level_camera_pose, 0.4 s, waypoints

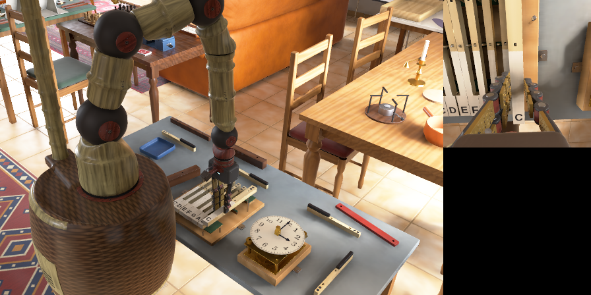R 22 1008 1194, 0 100 0, 74 0 -67, 22. Base. Camera 1095, 1 54 84, 100 -2 0
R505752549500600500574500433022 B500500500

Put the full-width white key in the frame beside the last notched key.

R505755549500600500574500433000
